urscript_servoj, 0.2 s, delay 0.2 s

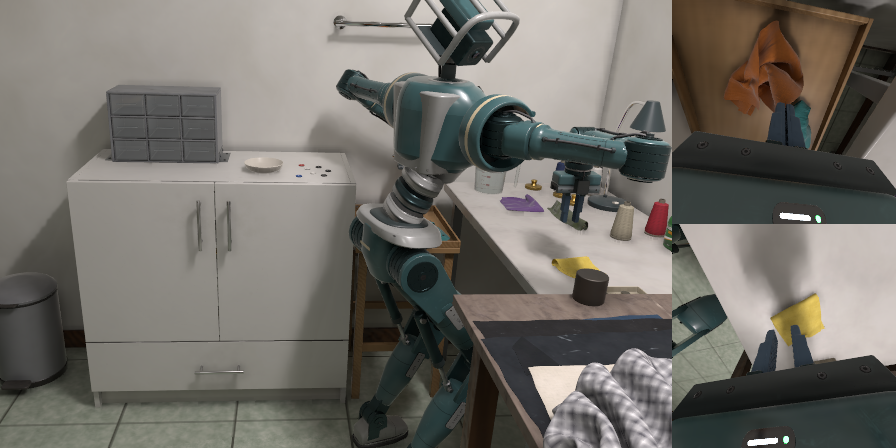R joints 92 65 -98 139 86 -85 1, 304 -220 891, 1 -1 -100, 95 -30 1, 20. L joints 74 105 -108 111 -99 56 -103, 240 515 758, 1 0 -100, 93 -37 1, 1. Torso joints 347. Base. Camera -842 -1400 1416, 36 87 -35, 93 -37 4
servoj([1.6126, 1.1301, -1.7133, 2.4176, 1.4953, -1.4911, 0.0208]) # right
rq_move(208) # right
servoj([1.2858, 1.8359, -1.8907, 1.9458, -1.7309, 0.9799, -1.8035]) # left
rq_move(253) # left
set_torso([0.347])
set_base([0.000, 0.000, 0.0000])

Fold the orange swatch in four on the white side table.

servoj([1.6068, 1.1295, -1.7179, 2.4169, 1.4861, -1.4864, 0.0214]) # right
servoj([1.3715, 1.9433, -1.7618, 2.0560, -1.6810, 1.1943, -1.8223]) # left
rq_move(255) # left
set_torso([0.349])
